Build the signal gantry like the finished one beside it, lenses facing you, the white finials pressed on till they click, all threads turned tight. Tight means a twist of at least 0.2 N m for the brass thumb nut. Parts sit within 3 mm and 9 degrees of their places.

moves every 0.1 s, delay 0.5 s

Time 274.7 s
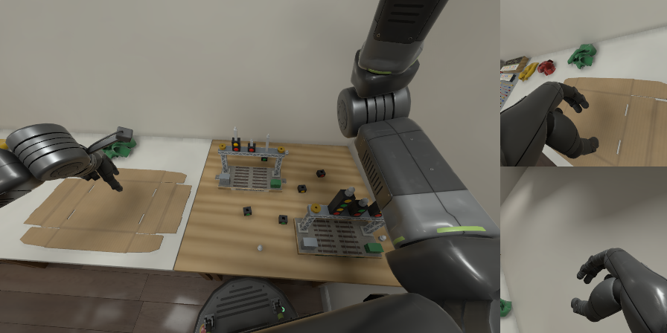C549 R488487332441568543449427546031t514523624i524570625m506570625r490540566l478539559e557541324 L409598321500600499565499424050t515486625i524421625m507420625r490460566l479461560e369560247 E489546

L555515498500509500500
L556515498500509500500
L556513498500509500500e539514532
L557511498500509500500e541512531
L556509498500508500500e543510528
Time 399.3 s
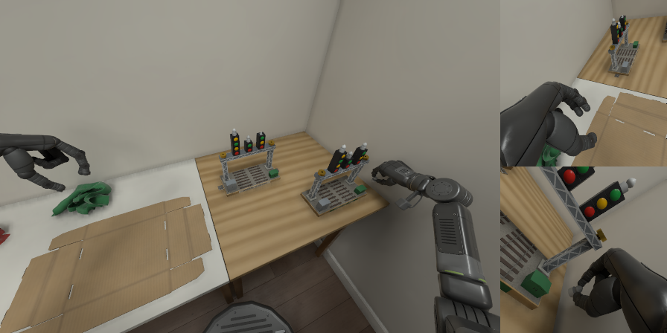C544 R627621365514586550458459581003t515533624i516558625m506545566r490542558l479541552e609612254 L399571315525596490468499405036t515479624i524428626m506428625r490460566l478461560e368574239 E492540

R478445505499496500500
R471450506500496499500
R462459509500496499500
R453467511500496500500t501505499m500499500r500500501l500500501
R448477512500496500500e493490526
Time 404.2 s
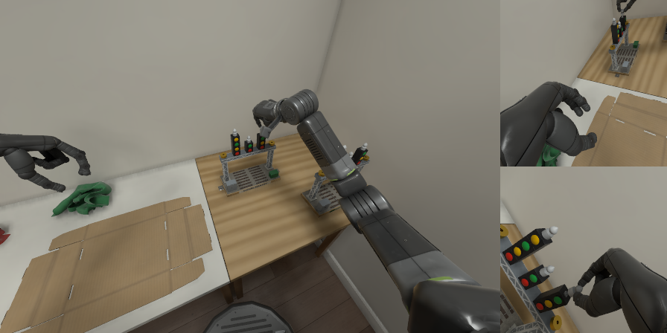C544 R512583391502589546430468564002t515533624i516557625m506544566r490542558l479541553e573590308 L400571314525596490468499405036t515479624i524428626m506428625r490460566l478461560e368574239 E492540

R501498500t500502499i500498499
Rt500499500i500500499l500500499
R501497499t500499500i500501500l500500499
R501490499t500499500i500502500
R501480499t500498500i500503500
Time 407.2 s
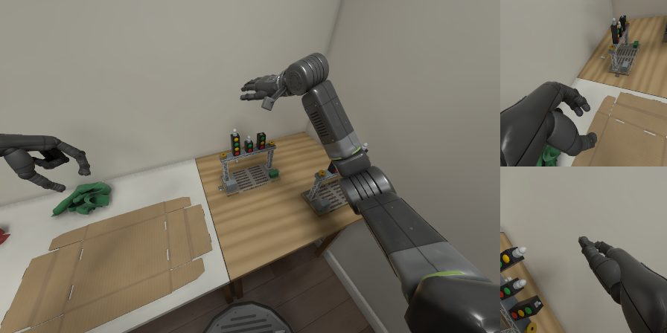C544 R512563391502589546430468564027t560601576i525639602m504648608r483639604l459617592e570579313 L400571314525596490468499405036t515479624i524428626m506428625r490460566l478461560e368574239 E492540

Rt487488506r502486455l510476455
Ri500500494r500501485
Rt499498500i500501496m500500496r500501496l501500494
R501502499500502501500l501500498
R502509499497508502500
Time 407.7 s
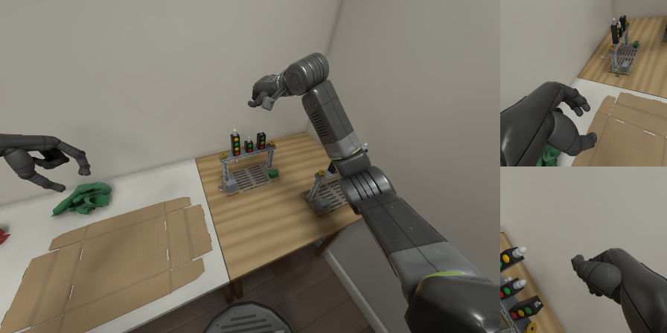C544 R512563391502589546430468564000t543574599i520541574m505542585r489540587l471546590e570579313 L400571314525596490468499405036t515479624i524428626m506428625r490460566l478461560e368574239 E492540

R502517498495513503500t499499500
R502520497493516503500l500500499
R501520497493516504500
R501519498493516504500
R502521498494516504500
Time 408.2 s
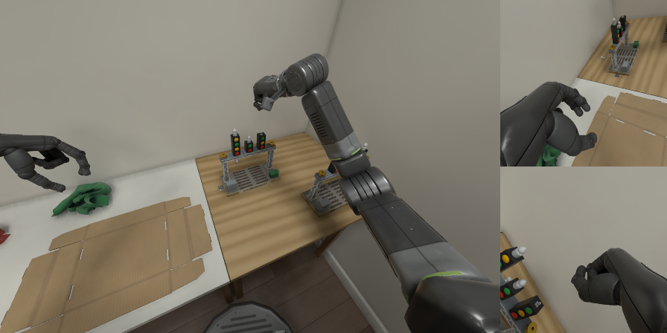C544 R512564391503589546432468566000t535566602i520542564m505540564r490538559l478537556e570579313 L400571314525596490468499405036t515479624i524428626m506428625r490460566l478461560e368574239 E492540

R503520498494516503500
R502520499494516503500
R502520500493516504500
R501520500494515503500
R501519500496511502500
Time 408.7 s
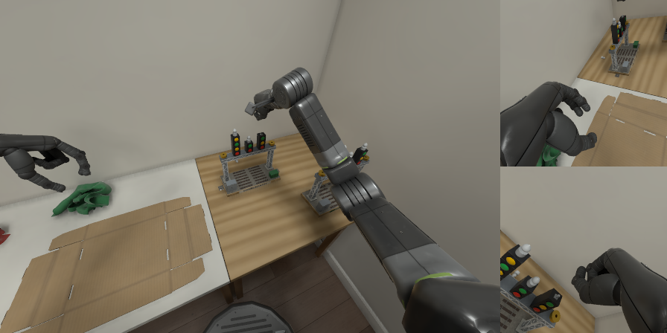C544 R512575390508594533455474585000t535565602i520542564m505540564r490538559l478537554e566583312 L400571314525596490468499405036t515479624i524428626m506428625r490460566l478461560e368574239 E492540

R501515499498506501500e499503499
R502508499e503501500
hold
hold
hold
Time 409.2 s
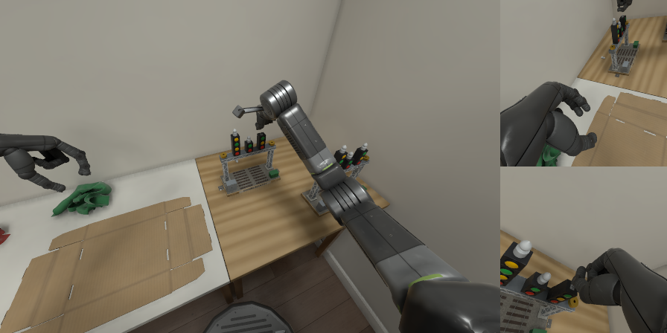C544 R513586389510597520481482597000t535565602i520542564m505540564r490538559l478537554e561587311 L400571314525596490468499405036t515479624i524428626m506428625r490460566l478461560e368574239 E492540

R500499499
hold
R500500499
hold
hold
hold
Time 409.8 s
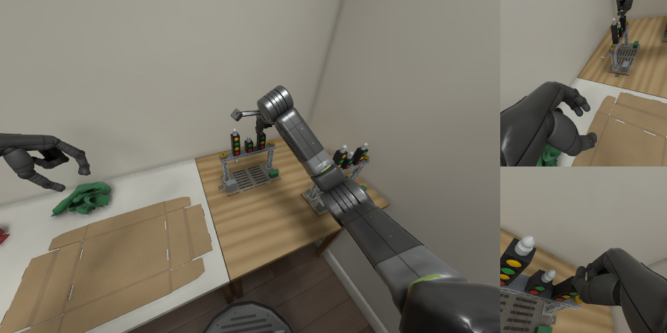C544 R513589389510598519485483597000t535565602i520542564m505540564r490538559l478537554e561588311 L400571314525596490468499405036t515479624i524428626m506428625r490460566l478461560e368574239 E492540

R501499499
R501502499499500501500
R501504499
R502505499
R502505499
R501505499
R501505499
R501505499
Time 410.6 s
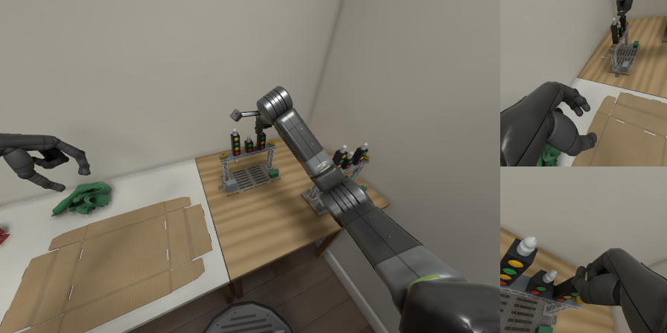C544 R513590389509598518484483597000t535565602i520542564m505540564r490538559l478537554e561588311 L400571314525596490468499405036t515479624i524428626m506428625r490460566l478461560e368574239 E492540

R501505499
R501505499
R501507499
R502508499
R502510500t500498503
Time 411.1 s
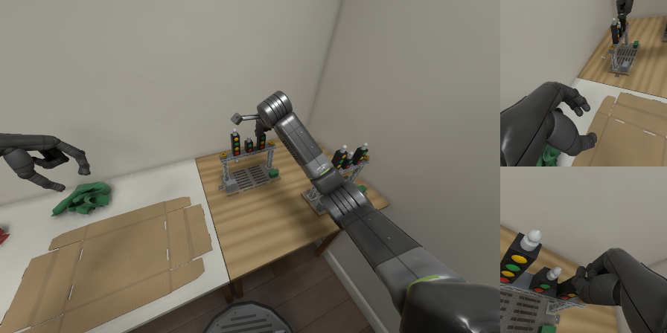C544 R513593389509598518485484597000t535565602i520542564m505540564r490538559l478537554e561590310 L400571314525596490468499405036t515479624i524428626m506428625r490460566l478461560e368574239 E492540

R502511500t500497504
R502513500
R502514500t500495506
R502515500
R502513500t500494508
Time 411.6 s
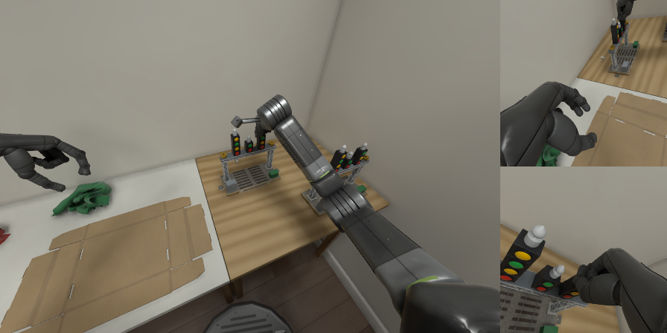C544 R512594389508598519485483597000t534568599i520542564m505540564r490538559l478537554e562591310 L400571315525596490468499405036t515479624i524428626m506428625r490460566l478461560e368574239 E492540

R502511501t500493510
R502508501t500492511
R502506500t500492510
R502505500t500491510
R502503500t500490510
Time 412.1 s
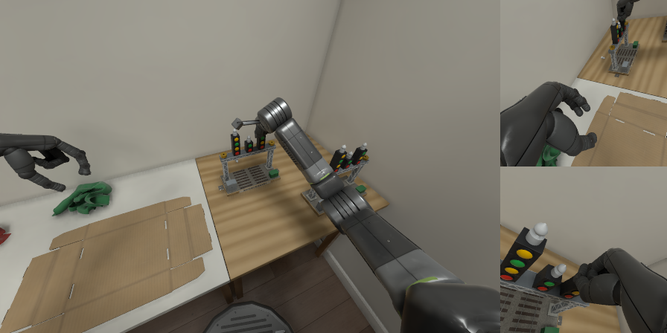C543 R512595390507598520485481597000t534569596i520543563m505540564r490538559l478537554e562592309 L400571315525596491468499405036t515479624i524428626m506428625r490460566l478461560e368574240 E492540

R502503500t500490511
Rt500490510
hold
Rt500491509
hold
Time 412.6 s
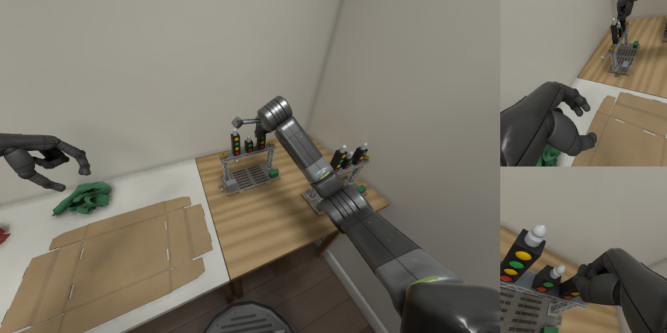C544 R512594390508598520485482597000t534568599i520542564m505540564r490538559l478537554e562592309 L400571315525596490468499405036t515479624i524428626m506428625r490460566l478461560e368574240 E492540

R502505499t500490509
R502501499
R502497499
R502494499
R501493499
R501495498t500495504
hold
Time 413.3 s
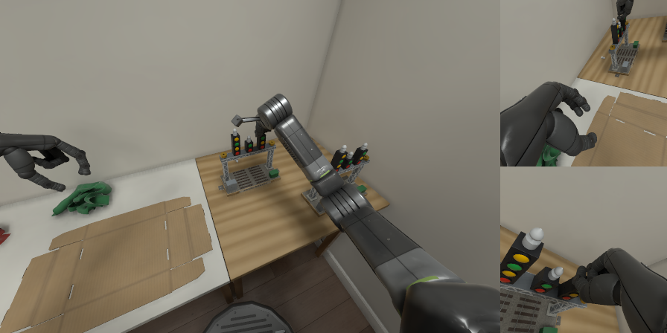C544 R512593390508598519485482597000t534566602i520542564m505540564r490538559l478537554e562591310 L400571315525596490468499405036t515479624i524428626m506428625r490460566l478461560e368574239 E492540

R501498499t500502498
Rt500506495
Rt500508493
Rt500506494
Rt500504496
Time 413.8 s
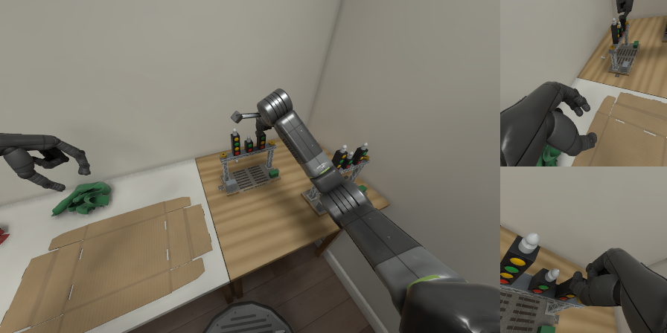C544 R513591389509598518485484597000t534557610i520542564m505540564r490538559l478537554e561589310 L400571314525596490468499405036t515479624i524428626m506428625r490460566l478461560e368574239 E492540

R502498499
hold
hold
hold
hold
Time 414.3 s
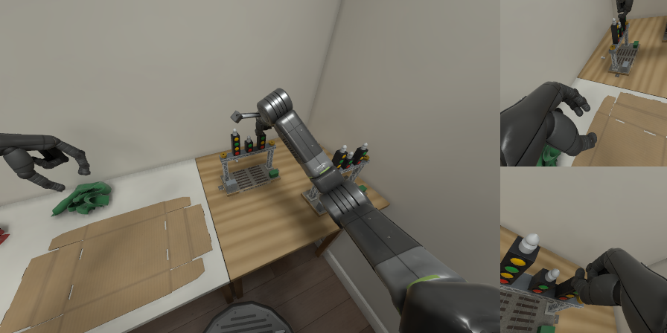C544 R513591389509598518485484597000t534563604i520542564m505540564r490538559l478537554e561589310 L400571314525596490468499405036t515479624i524428626m506428625r490460566l478461560e368574239 E492540

R502500500500501500500
R502502500500501499500
R501503499
R501504499
R501505499
R501506499
R501506499
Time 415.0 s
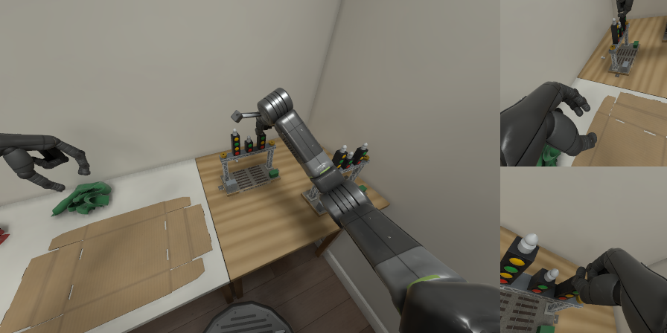C544 R513591389509598518485484598000t534565603i520542564m505540564r490538559l478537554e561589310 L400571314525596490468499405036t515479624i524428626m506428625r490460566l478461560e368574239 E492540

R502506499
R502507499
R502509499
R501510499t500498502
R502512500t500497503
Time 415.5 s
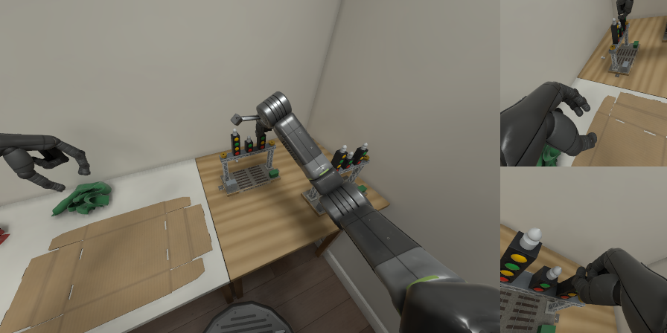C544 R513593389510598518485484598000t534565602i520542564m505540564r490538559l478537554e561590310 L400571314525596490468499405036t515479624i524428626m506428625r490460566l478461560e368574239 E492540

R502513500t500496505
R502515500t500496505
R502516500
R503517500t500495507
R503515500
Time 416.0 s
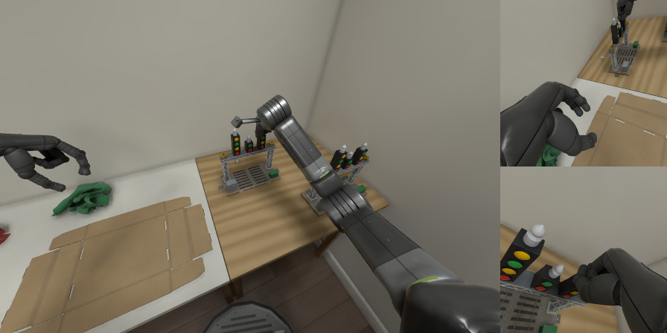C544 R513595390509598519485482597000t534568598i521543563m505540564r490538559l478537554e561591310 L400571315525596490468499405036t515479624i524428626m506428625r490460566l478461560e368574240 E492540

R503512501t500493508
R503509501t500492510i500499500
R503507500t500492511
R503505500t500492511
R503504500t500491512
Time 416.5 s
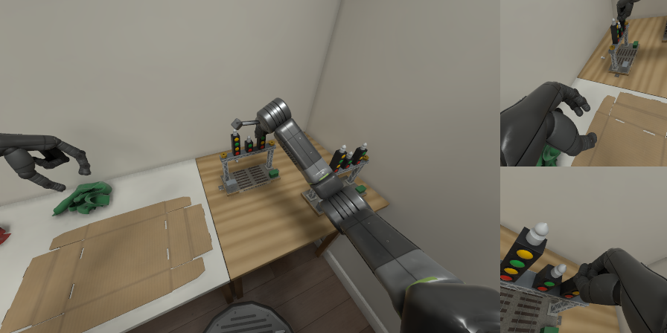C543 R513595390508598521485481597000t534569596i521543563m505540564r490538559l478537554e562592309 L400571315525596491468499405036t515479624i524428626m506428625r490460566l478461560e368574240 E492540

R502504500t500489513
hold
R503507499t499489511
hold
hold
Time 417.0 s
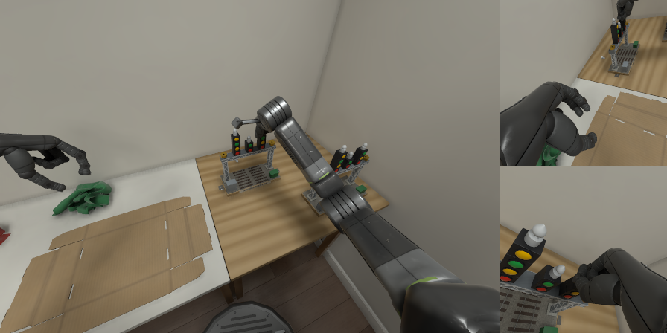C544 R513595390508598520485482597000t534568598i521542563m505540564r490538559l478537554e562592309 L400571315525596490468499405036t515479624i524428626m506428625r490460566l478461560e368574240 E492540

R503504499
R503500499t499489510
R502496499
R502495499t500490508i500500499
R502496499
Rt500494503
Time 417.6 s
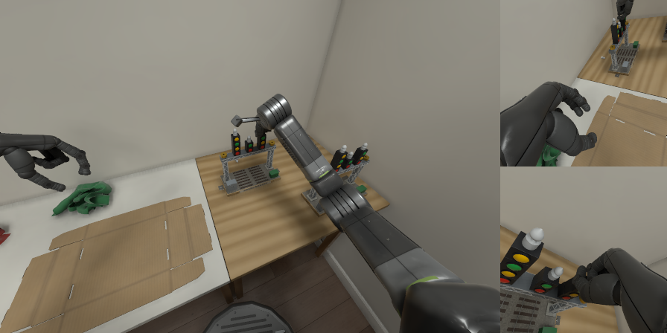C544 R513594390509598519485482597000t534566602i521542564m505540564r490538559l478537554e561591310 L400571315525596490468499405036t515479624i524428626m506428625r490460566l478461560e369574239 E492540

Rt500497501i500500501
Rt500499500
Rt500500499
Rt501501498
Rt501501498
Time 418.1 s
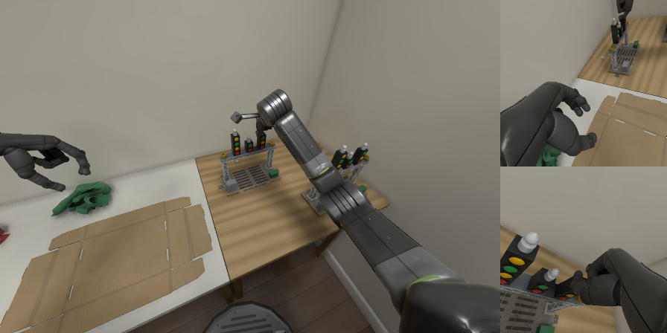C544 R513591389510598518485483598000t534558610i521542563m505540564r490538559l478537554e561589310 L400571314525596490468499405036t515479624i524428626m506428625r490460566l478461560e368574239 E492540

R502500499t501502498
R502501499t500507494
R502503499
R502504500500499501500t499505496
R501505499
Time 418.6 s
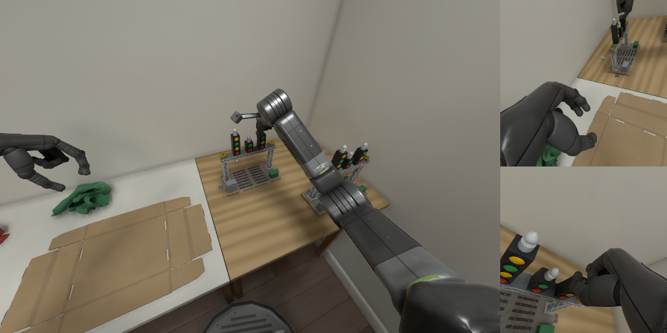C544 R513591389510598518485484598000t534558609i521542564m505540564r490538559l478537554e561589310 L400571314525596490468499405036t515479624i524428626m506428625r490460566l478461560e368574239 E492540

R501505499500500500500
R501506499
R501508499
R502509500
R502510500
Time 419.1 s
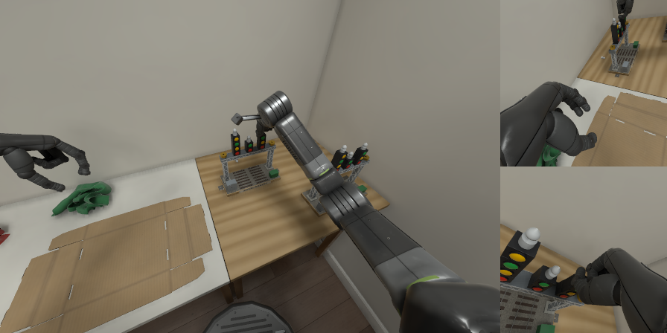C544 R513593389510598518485484598000t535564603i521542564m505540564r490538559l478537554e561590310 L400571314525596490468499405036t515479624i524428626m506428625r490460566l478461560e368574239 E492540

R502512500t500497504
R503514500
R503515500e504503498
R503517500
R503518501t500495507
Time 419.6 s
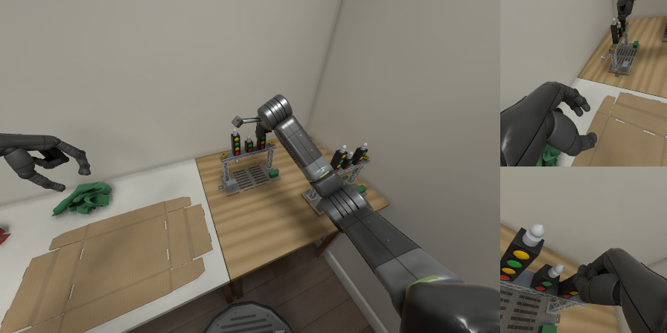C544 R513594390509598519485483597000t534567599i521542564m505540564r490538559l478537554e562591310 L400571315525596490468499405036t515479624i524428626m506428625r490460566l478461560e368574239 E492540

Rt500494508i500499500
R504515501t499493509
R504512501t499492510
R504510501t499491511i500499499
R504508500t499490512
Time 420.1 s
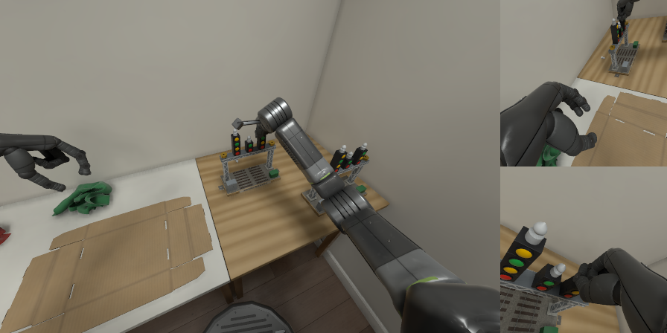C543 R513595390508598520485481597000t534569596i521543564m505540564r490538559l478537554e563592310 L400571315525596491468499405036t515479624i524428626m506428625r490460566l478461560e368574240 E492540

R504506500t499490513
R503505500t499489513
Rt499488514
R504507499t498487513
R504508499t498487513
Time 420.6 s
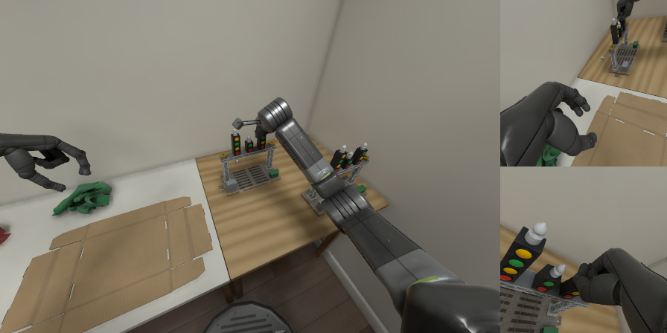C543 R513595390508598520485481597000t534569596i521543563m505540564r490538559l478537554e563592310 L400571315525596490468499405036t515479624i524428626m506428625r490460566l478461560e369574240 E492540

hold
hold
hold
Rt499488511
Rt500488510
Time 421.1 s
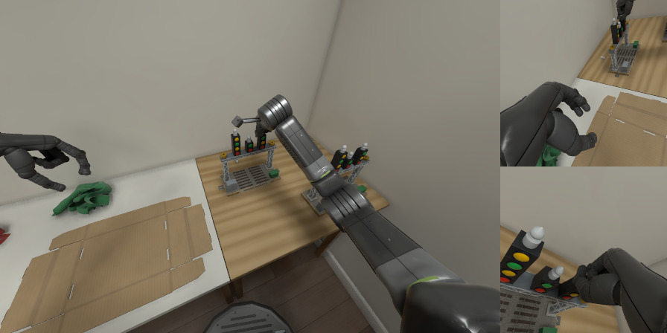C544 R513594390508598520485482597000t534567601i521542563m505540564r490538559l478537554e562591310 L400571315525596490468499405036t515479624i524428626m506428625r490460566l478461560e369574240 E492540

R503509500t500487510
R503505500
R503501500
R502497500
R502496499t500490508
Rt500493504i500500501
Rt501496502
hold
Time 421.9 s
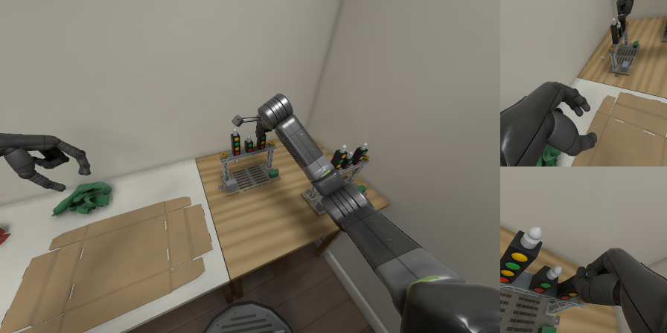C544 R513593390508598519485482597000t534565603i521542563m505540564r490538559l478537554e562590310 L400571315525596490468499405036t515479624i524428626m506428625r490460566l478461560e368574240 E492540

Rt501498500
Rt501499500
R500501499t500500499
R498500498
R498502498t500501499
